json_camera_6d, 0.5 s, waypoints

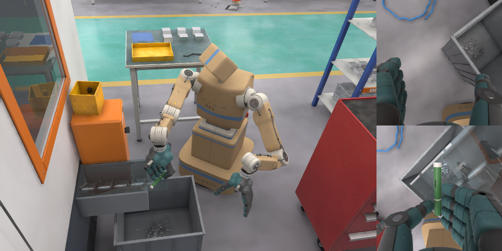R -137 244 1513, -2 77 64, -83 -37 42, 16, tips 0 -26 180, 43 16 183, 14 16 183, -14 16 183, -43 16 183. L 241 406 1599, -28 85 46, -87 -42 25, 156, tips 0 97 180, 43 -93 183, 14 -93 183, -14 -93 183, -43 -93 183. Camera 1884, 4 -75 -66
{"right": {"position": [-0.137, 0.244, 1.513], "rotation": [-0.563, 0.523, -0.639, -0.826, -0.371, 0.424], "gripper": 0.016, "thumb": [0.000, -0.026, 0.180], "index": [0.043, 0.016, 0.183], "middle": [0.014, 0.016, 0.183], "ring": [-0.014, 0.016, 0.183], "little": [-0.043, 0.016, 0.183]}, "left": {"position": [0.241, 0.406, 1.599], "rotation": [-0.407, 0.328, -0.852, -0.871, -0.422, 0.254], "gripper": 0.156, "thumb": [0.000, 0.097, 0.180], "index": [0.043, -0.093, 0.183], "middle": [0.014, -0.093, 0.183], "ring": [-0.014, -0.093, 0.183], "little": [-0.043, -0.093, 0.183]}}

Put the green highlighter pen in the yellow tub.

{"right": {"position": [-0.129, 0.247, 1.512], "rotation": [-0.571, 0.525, -0.631, -0.821, -0.377, 0.429], "gripper": 0.017, "thumb": [0.000, -0.024, 0.180], "index": [0.043, 0.020, 0.183], "middle": [0.014, 0.020, 0.183], "ring": [-0.014, 0.020, 0.183], "little": [-0.043, 0.020, 0.183]}, "left": {"position": [0.241, 0.406, 1.599], "rotation": [-0.407, 0.324, -0.854, -0.871, -0.418, 0.257], "gripper": 0.156, "thumb": [0.000, 0.097, 0.180], "index": [0.043, -0.093, 0.183], "middle": [0.014, -0.093, 0.183], "ring": [-0.014, -0.093, 0.183], "little": [-0.043, -0.093, 0.183]}}
